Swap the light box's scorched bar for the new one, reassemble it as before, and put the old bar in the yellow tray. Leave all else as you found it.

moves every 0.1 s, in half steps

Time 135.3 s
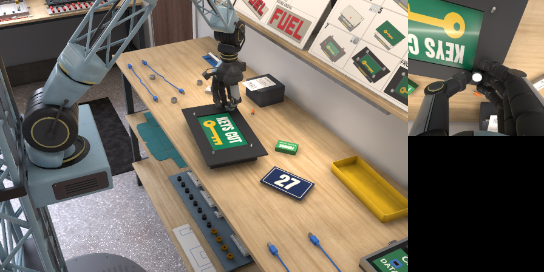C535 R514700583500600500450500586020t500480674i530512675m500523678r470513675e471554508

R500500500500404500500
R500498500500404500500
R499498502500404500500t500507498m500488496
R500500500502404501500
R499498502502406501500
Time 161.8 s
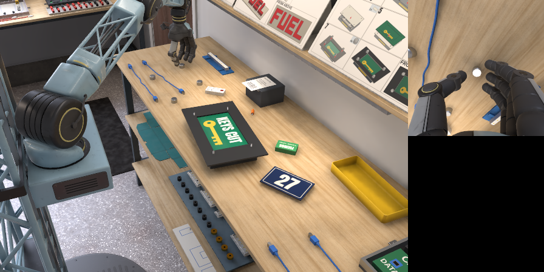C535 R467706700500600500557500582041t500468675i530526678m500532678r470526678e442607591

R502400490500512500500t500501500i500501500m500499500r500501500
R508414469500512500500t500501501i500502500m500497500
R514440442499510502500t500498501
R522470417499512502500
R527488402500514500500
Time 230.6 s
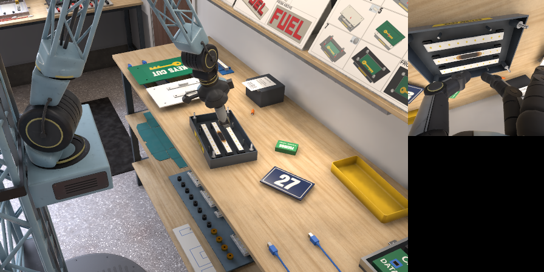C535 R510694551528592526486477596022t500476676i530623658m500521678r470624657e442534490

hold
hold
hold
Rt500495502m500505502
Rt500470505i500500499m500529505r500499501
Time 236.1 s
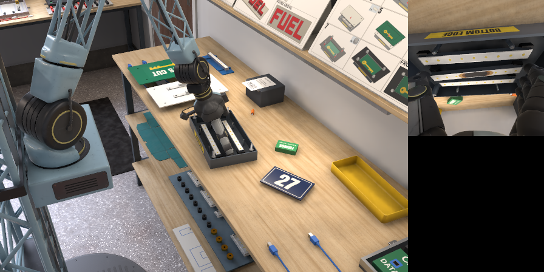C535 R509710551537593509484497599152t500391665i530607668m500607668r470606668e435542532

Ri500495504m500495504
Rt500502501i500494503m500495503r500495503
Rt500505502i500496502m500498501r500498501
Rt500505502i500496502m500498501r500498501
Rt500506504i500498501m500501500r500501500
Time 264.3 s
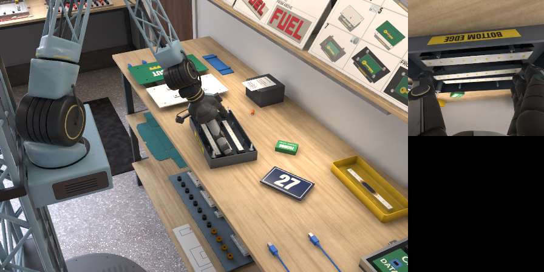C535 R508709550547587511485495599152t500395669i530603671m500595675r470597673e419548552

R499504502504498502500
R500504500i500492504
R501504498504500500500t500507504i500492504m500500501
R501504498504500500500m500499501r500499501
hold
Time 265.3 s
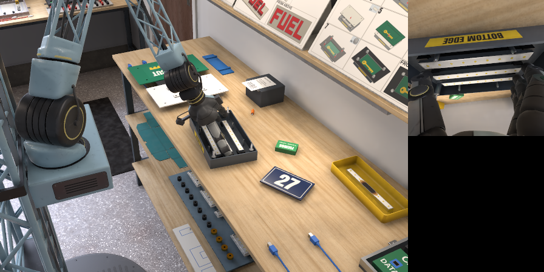C535 R508710550546587514485492598152t500395668i530603671m500595675r470597674e421548552

Rt500499500i500501500
Rt500499499i500501499m500501499r500501499
Ri500501499m500502499r500502499
Rt500499499i500501499
Rt500497497i500503497m500504497r500504497
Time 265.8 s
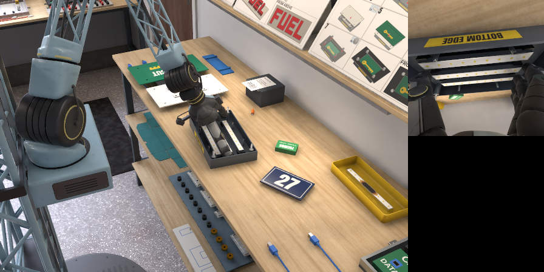C535 R508710550546587515484492598152t500393667i530604670m500596675r470599673e421548552

Rt500493494i500506495m500509493r500508494
Rt500494495i500504496m500511493r500508494
Rt500497498
R500498500t500501501m500505497r500503498
R498492499r500502499
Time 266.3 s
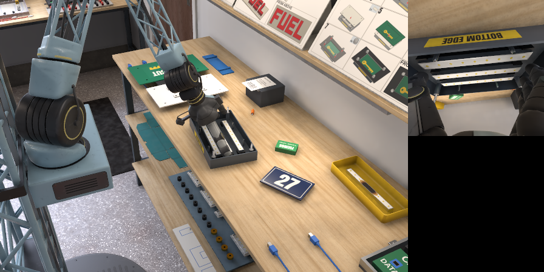C535 R508710550546587515485492598152t500388663i530608666m500607667r470607667e421548552

R498486499
R500482500500500504500i500500501
R502480501498500508500
R503480499498500510500
R500480500498500510500i500499500
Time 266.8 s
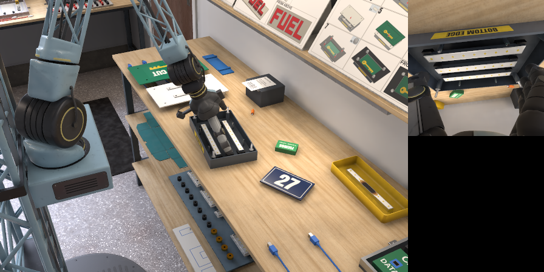C535 R508705550542590513485492599152t500390664i530609667m500608667r470608667e424541539

R503486499497500507500
R501492498499500506500
R499494502499500506500
R502488501
R504486500498500504500
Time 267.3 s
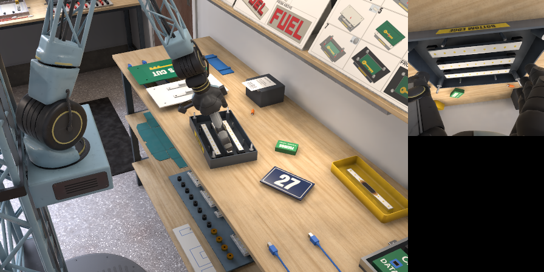C535 R508703550538592512485493599152t500390664i530608666m500608667r470608667e430537525

R504490502498500504500
R504492497499500506500
R500492500499500506500
R500488500
R503488499500500504500
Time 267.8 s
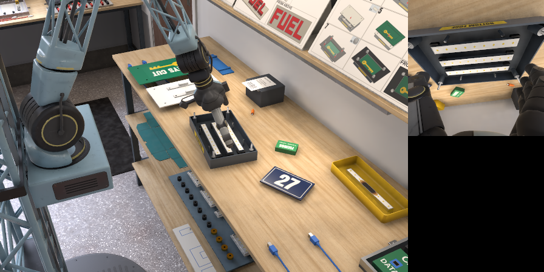C535 R508699550534593510486494599152t500390664i530608666m500608667r470608667e435535512

R502490501500500504500
R504492500500500504500
R502492501497500505500
R502490501497500505500
R502488501499500506500
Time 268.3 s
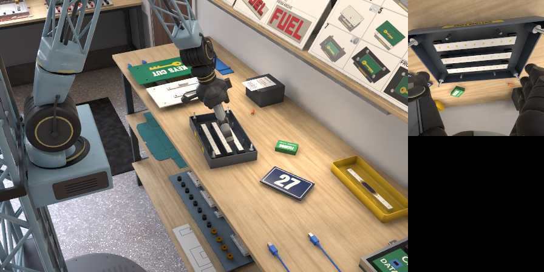C535 R509697550530595509486495599152t500390664i530608666m500608667r470608667e438535504

R504478500498500510500
R509472500496500514500
R506478501499500511500
Re501500494
hold
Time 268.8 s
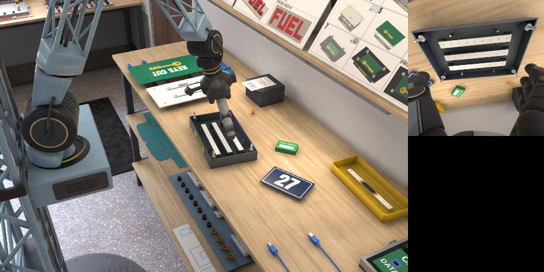C535 R510692550523597507487496599152t500390664i530608666m500608667r470608667e440534497

hold
hold
hold
Rt500501501i500501500r500501500
Rt500505504i500505498m500496503r500505498
R500500500t500511508i500511495m500490507r500506497
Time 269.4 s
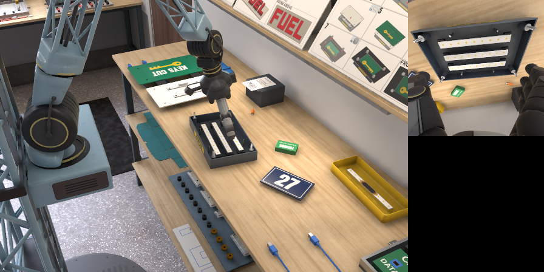C535 R510692550523597507487496599152t500390664i530609666m500608667r470609666e440534498

Rt500515510i500512493m500485510r500514492
Rt500514509i500507496m500486509r500509495
Ri500505496
Ri500504497r500503497
hold
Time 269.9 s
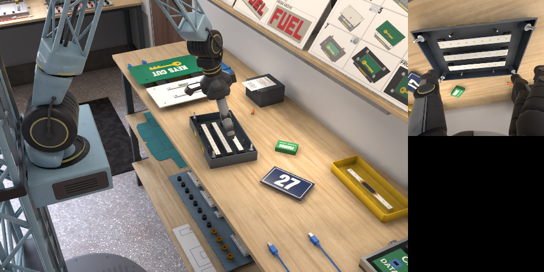C535 R510692551523597507487496599152t500406675i530622659m500591678r470621659e440534498

Ri500502498
R496500509499498502500t500504500m500497500
R488500530499496502500t500507500m500493500
R480500557498494504500t500510500m500490500
R467500584497492507500t500510500m500490500
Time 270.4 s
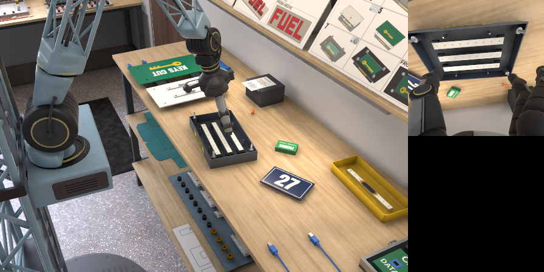C535 R507692557522597507484496599146t500414676i530624657m500583678r470624657e441535500

R461500601496490509500t500510500m500490500
R457500610498488510500t500508500m500490500
R457500610498488510500t500507499m500489499
R457500610498488510500t500506499m500489499
R457502610498488510500t500506499m500489500
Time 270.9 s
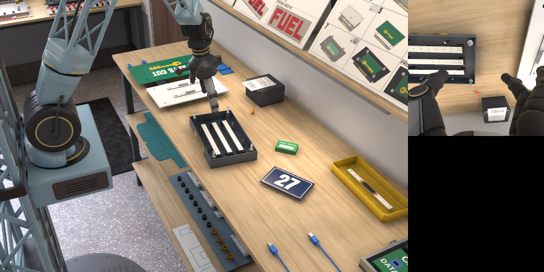C535 R496692586512599505474498597118t500426676i530624657m500567678r470624657e447540512

R457502610498488510500t500507499m500489500
R457500610496488509500t500508500m500489501
R457500610497486507500t500509500m500488500
R458500606498488508500t500509500m500488500
R463500597498490508500t500509500m500488500
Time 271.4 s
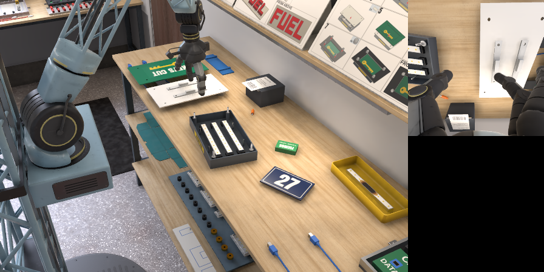C535 R483693615504600502463500593091t500436676i530624657m500550678r470624657e454550529

R470508577497490507500t500509500m500489500
R482524547t500509500m500489500
R492528521501496503500t500509500m500488500
R497516505t500509500m500488500
Rt500510500m500488500
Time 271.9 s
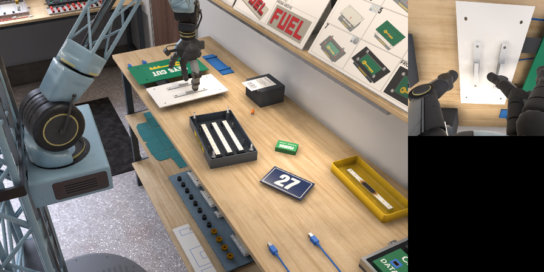C535 R478697627500600500458500591062t500448676i530624657m500533678r470624657e458557538

Rt500512500m500495500
Rt500512500m500495500
Rt500512500m500496500
Rt500512500
Rt500512500
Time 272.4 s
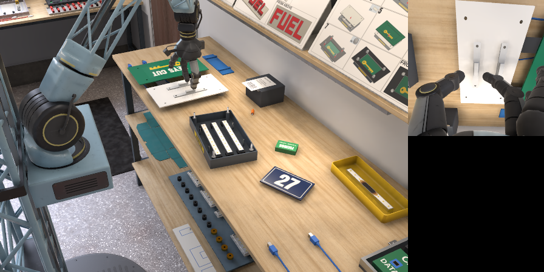C535 R479697627500600500458500591037t500464676i530624657m500525678r470624657e458557538

Rt500501499i500500501m500496499r500500501
Rt500503499i500498502m500492498r500497503
Rt500502500i500500501m500501500r500500501
Rt500504501m500502501
Rt500504501m500504501
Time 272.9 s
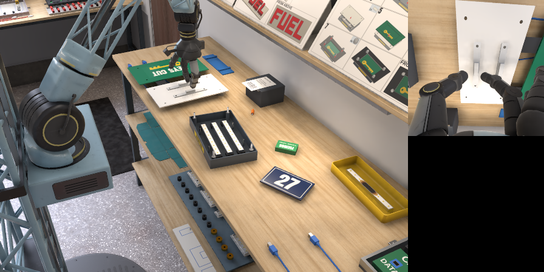C535 R479697627500600500458500591028t500470676i530624657m500522678r470624658e458557538

Rt500499500m500501500
Rt500503500m500501500
hold
hold
hold
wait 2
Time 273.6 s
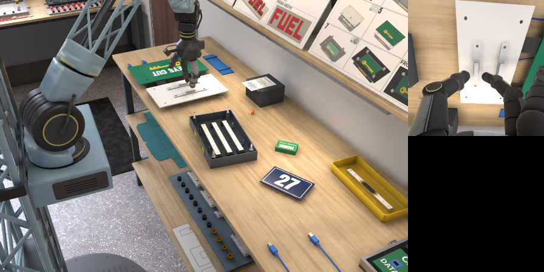C535 R479697627500600500458500591026t500474676i530625657m500523678r470624657e458557538

R499522502
R501544503
R501550503
R500536500e516520512
R499518497500500500500
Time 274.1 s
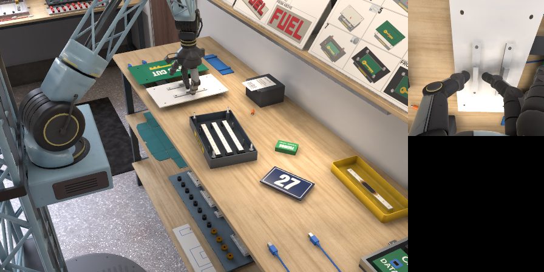C535 R479705628500600500458500591026t500474676i530625657m500523678r470624657e461561541

hold
hold
Rt500503500m500497500
Rt500505500m500495500
hold
Rt500505500m500495500
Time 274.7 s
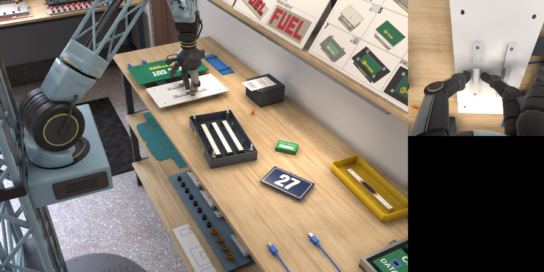C535 R479707627500600500458500591019t500477676i530625657m500520678r470624657e461562542

Rt500499500m500495500
Rm500495500
Rt500501500m500499500
Rt500505499i500498501m500496498r500498501
Rt500506498i500495504m500495497r500495504
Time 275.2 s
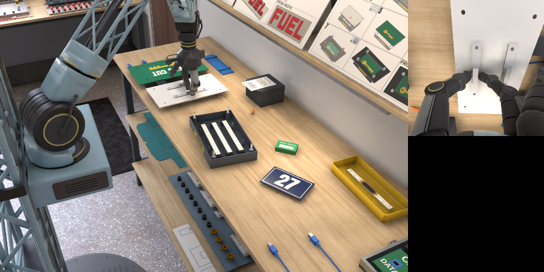C535 R479707627500600500458500591013t500478676i530624658m500515678r470624658e461562542

Rt500506498i500493506r500493506
Rt500505498i500494505m500495498
Rt500505499i500492506m500494498r500493505
Rt500506499i500493505m500493498r500493505
Rt500506498i500492505m500491497r500493505
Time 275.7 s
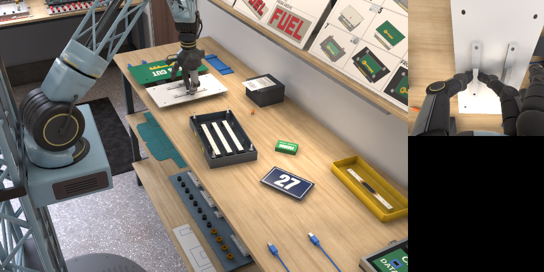C535 R479707627500600500458500591008t500482675i530614665m500513677r470614665e461562542

Rt500507498i500492505m500490496r500492505
Rt500508497i500492505m500488495r500492505
Ri500493504m500487495r500493504
Rt500509497i500493504m500486495r500492504
R500496500t500510496i500493504m500485494r500493504
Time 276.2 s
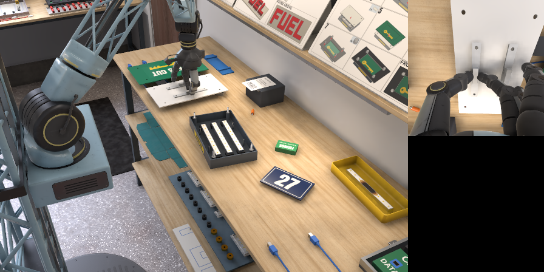C535 R479707627500600500458500591007t500482675i530603672m500512677r470603672e461562541

R500490500i500494503r500493504
R500486500i500495503r500495503
R500474500
R500456500
R503448488500502500500i500498501r500498500
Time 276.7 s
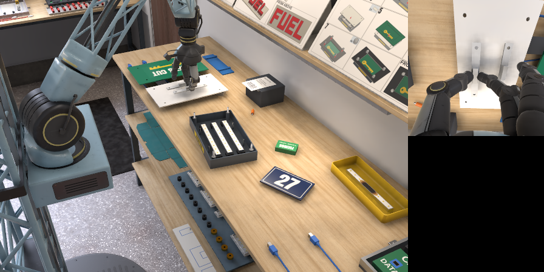C535 R479701627500600500458500591007t500482675i530596676m500512677r470596676e459559539

R509456471500504500500
R519472447
R528488422500504500500
R532496405
R534500396499504502500
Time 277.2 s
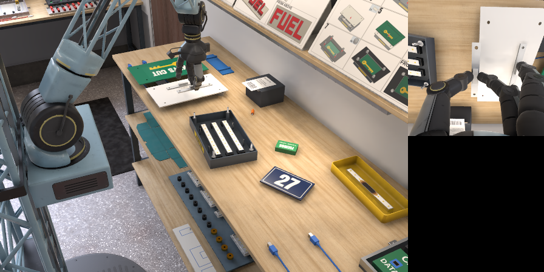C535 R483694614500600500461500592007t500482675i530595676m500512677r470594676e457550526

R535500397497506501500
R536500395497506501500
R535500395500504500500
R535498395500504500500
R535500397497506501500
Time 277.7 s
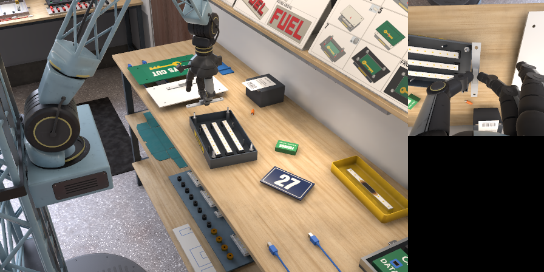C535 R494694583500600501465499594007t500482675i530595676m500512677r470594676e455544509

R535500397497506501500
R536500395498504499500
R535498395500504500500
R535500397500506500500
R537500398
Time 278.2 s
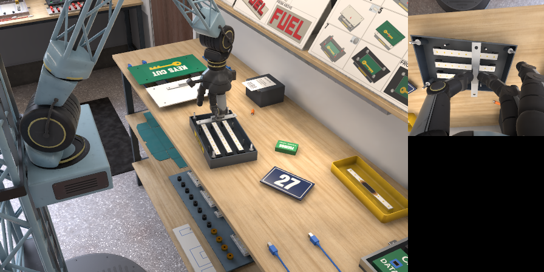C535 R503694557500600501469499595007t500482675i530595676m500512677r470594676e452540495

R531504406498504499500
R525512423498504499500
R518526449497504501500
R508542475
R502540492
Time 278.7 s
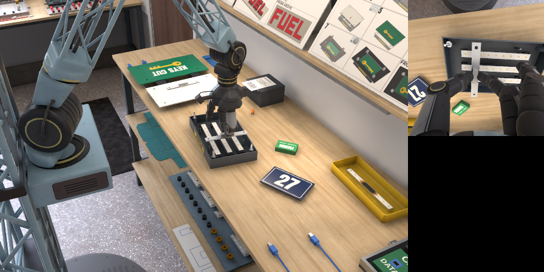C535 R510698537499600500473500596007t500482675i530595676m500512677r470594676e455541489

R500520500
hold
hold
hold
R502506501500502500500
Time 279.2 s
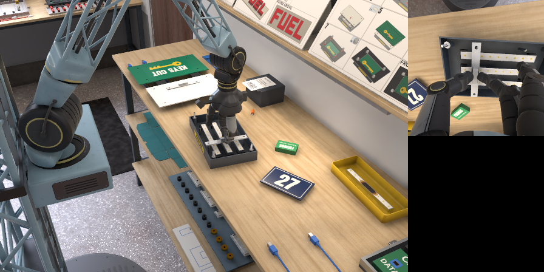C535 R510702537500600499473500596007t500482675i530595676m500512677r470594676e457542490

R501512503
R501516503
R499514502e516510494
R499514502e516510494
R501514498e513508502
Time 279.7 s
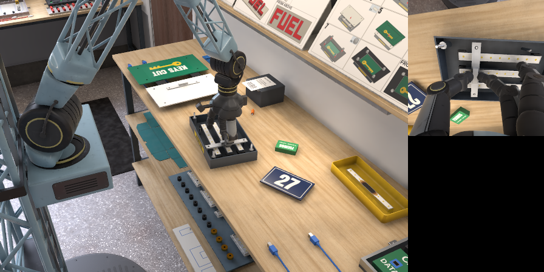C535 R511706538499600499473500596007t500482675i530595676m500512677r470594676e460544490

R500510500e505504503
Re502502501
hold
R500498500
Rt500508498m500488495
Rt500503499m500496498
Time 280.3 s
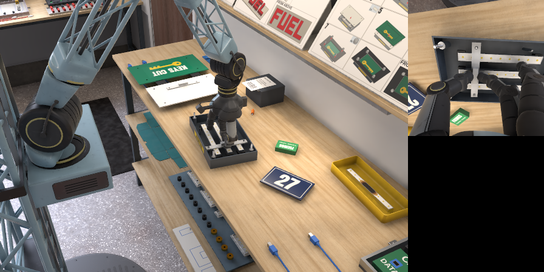C535 R511707538500600499473500596007t500482675i530595676m500512677r470594676e461545490

Rt500499500m500501500
hold
Rt500499500
Rt500499500m500501500
Rt500497500i500502499m500503500r500502499
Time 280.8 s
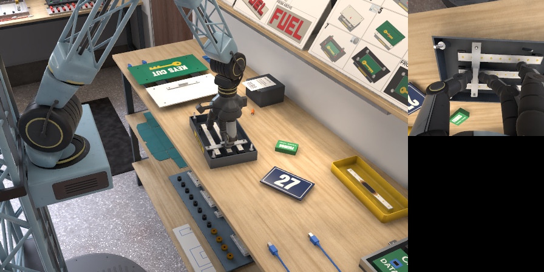C535 R511707538500600499473500596011t500481676i530595676m500514677r470594676e461545490

Rt500495500m500505500
Rt500496500i500504498r500504498
Rt500498500i500515491m500504500r500516492
R500496500i500517490r500520489
R500472500t500498500i500521486m500504500r500516490
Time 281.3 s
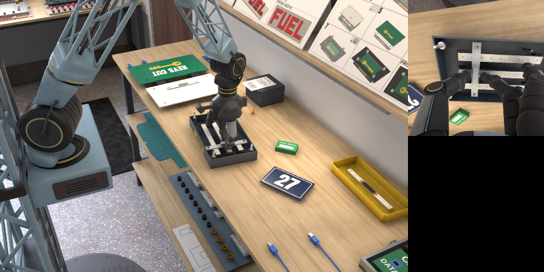C535 R511707538500600499473500596020t500477676i530607670m500520677r470608669e461545490

R499446502i500514490m500503501r500514489
R495434511502498501500i500511492m500503501r500510492
R490440526i500506495
R480462557499496502500r500504497
R469486589
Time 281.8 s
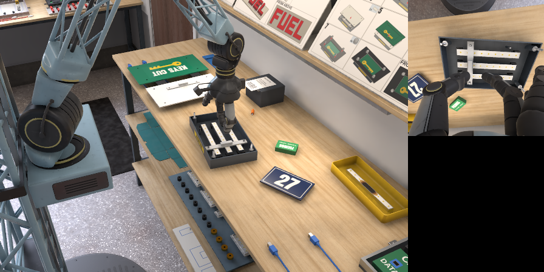C535 R508693544499600500472500596025t500475676i530623658m500523678r470623658e451539489

R463498611500496500500i500501499r500501499
R458500617500494500500
R455500618500494500500
R456500621500496500500
R456500621503496499500
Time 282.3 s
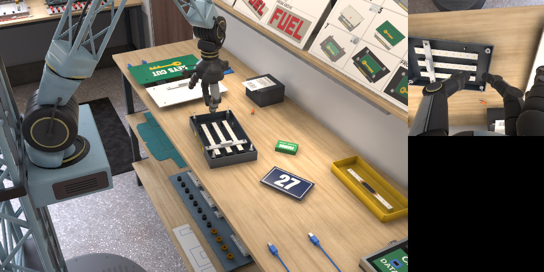C535 R497692575500600499468501595025t500475676i530624657m500523678r470624657e454542505

R457500619503494499500
R459500620502494501500
R459500620502496501500
R457500619503496499500
R455498618501494498500
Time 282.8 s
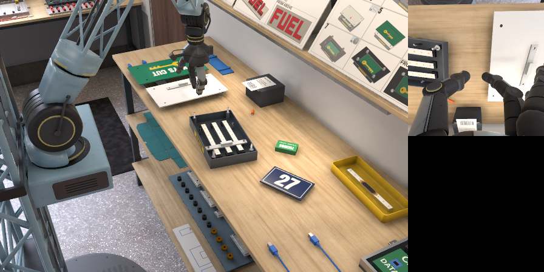C535 R485692608500600500464500593025t500475676i530624657m500523678r470624657e456549524

R457500619500494500500
R459500620502494501500
R460500612503496499500
R462502599503496499500
R474518569
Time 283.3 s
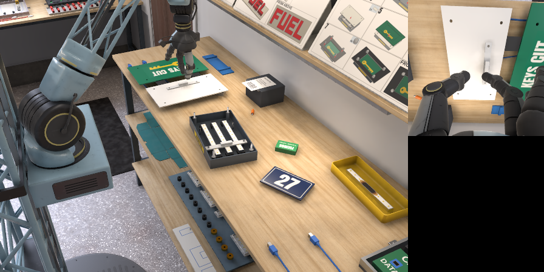C535 R474692636500600499460501592025t500475676i530624657m500523678r470624657e456559544

R487530536503498499500
R497522512
hold
hold
hold
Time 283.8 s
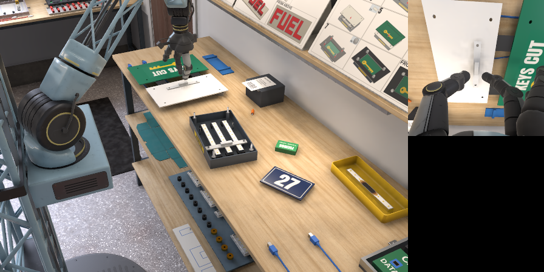C535 R471697643500600500459500591025t500475676i530624657m500523678r470624657e456563548

R499524502
R499546502
R499550502
R499534502500498500500
R498518499
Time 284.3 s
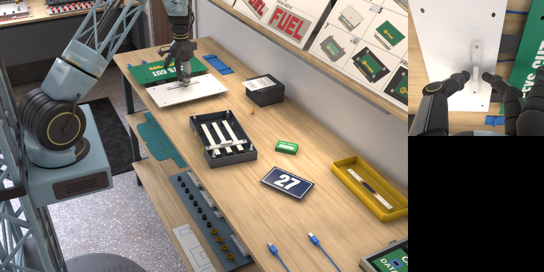C535 R471706644500600500458500591025t500475676i530624657m500523678r470624657e458567552

R501506498500500500500
R501500498
Rt500501500m500498500
Rt500504500m500495500
hold
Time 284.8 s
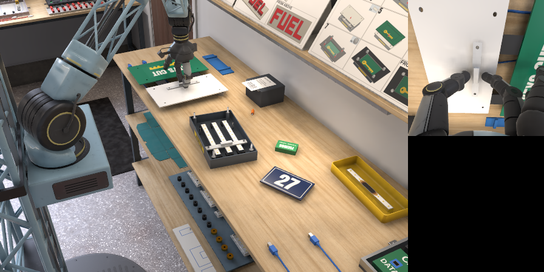C535 R471707644500600500458500591023t500475676i530624657m500522678r470624657e458567552

Rt500504500m500494500
Rt500504500m500494500
Rt500504501m500494500
Rt500504501
Rt500505500
